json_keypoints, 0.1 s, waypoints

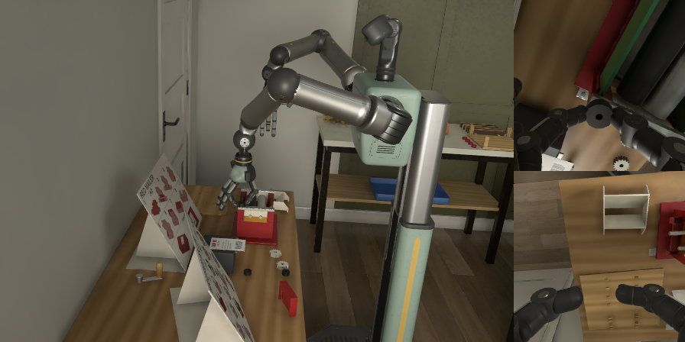R 438 -302 309, 0 0 -100, 0 100 0, 27, tips 0 -23 129, 23 102 129, 0 21 130, -23 102 129. L 516 82 146, -1 0 -100, -92 -38 1, 18, tips 0 18 143, 23 -78 145, 0 -17 145, -23 -82 144. Base. Camera 448 1793 909, 1 -94 -35, -100 -3 6
{"right": {"points": [438.3, -301.7, 428.8, 438.2, -325.1, 308.8, 438.0, -278.2, 308.8], "thumb": [0.0, -23.1, 129.1], "index": [23.0, 102.4, 129.1], "middle": [0.0, 21.4, 130.4], "ring": [-23.0, 102.5, 129.2]}, "left": {"points": [516.7, 81.9, 265.7, 498.3, 74.6, 145.9, 533.3, 89.0, 145.6], "thumb": [0.0, 18.4, 143.3], "index": [23.0, -77.6, 145.4], "middle": [0.0, -17.1, 144.9], "ring": [-23.0, -81.7, 143.8]}, "base": [0.0, 0.0, 0.000]}

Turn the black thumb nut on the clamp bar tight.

{"right": {"points": [438.0, -301.2, 429.0, 437.7, -325.0, 309.1, 437.6, -278.3, 308.9], "thumb": [0.0, -23.4, 129.2], "index": [23.0, 101.8, 129.9], "middle": [0.0, 21.5, 130.3], "ring": [-23.0, 101.8, 129.9]}, "left": {"points": [517.8, 80.7, 267.5, 504.9, 74.9, 147.6, 529.4, 85.2, 147.4], "thumb": [0.0, 19.5, 143.4], "index": [23.0, -78.3, 144.8], "middle": [0.0, -17.2, 146.0], "ring": [-23.0, -82.1, 143.6]}, "base": [0.2, -0.1, -0.001]}
